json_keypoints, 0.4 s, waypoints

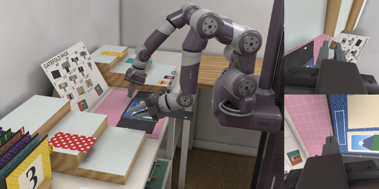R 544 -23 72, 27 0 -96, -96 -1 -27, 0. L 450 268 129, 90 0 -43, 43 0 90, 17. Base. Camera 161 1339 713, 21 -89 -41, -97 -24 2
{"right": {"points": [511.6, -22.8, 187.9, 553.3, -22.5, 74.9, 533.7, -22.8, 69.5]}, "left": {"points": [341.2, 268.1, 180.7, 457.7, 268.1, 146.3, 441.8, 268.1, 112.6]}, "base": [0.0, 0.0, 0.000]}

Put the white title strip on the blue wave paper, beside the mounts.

{"right": {"points": [497.9, -20.6, 160.3, 545.4, -21.2, 49.6, 526.4, -21.2, 43.3]}, "left": {"points": [341.1, 268.3, 180.7, 457.6, 268.3, 146.3, 441.6, 268.4, 112.6]}, "base": [-0.2, 0.1, 0.000]}
